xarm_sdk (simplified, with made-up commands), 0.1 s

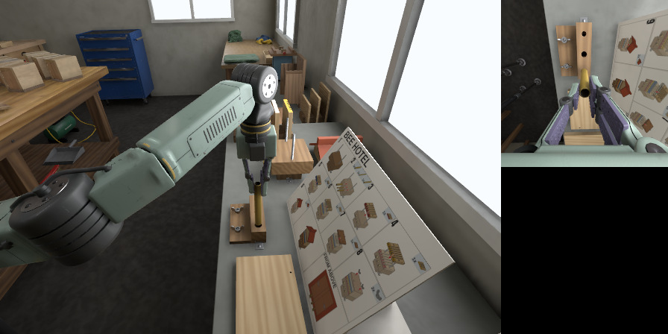R 827 -131 179, 2 -1 -100, 88 -48 2, 16. Base. Camera 566 -552 568, 41 72 -56, 86 -51 -2
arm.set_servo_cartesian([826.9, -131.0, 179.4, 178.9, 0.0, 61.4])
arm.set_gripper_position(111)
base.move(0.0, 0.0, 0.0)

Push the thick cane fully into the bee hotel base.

arm.set_servo_cartesian([826.4, -100.6, 194.2, 172.2, 0.3, 61.4])
arm.set_gripper_position(1)
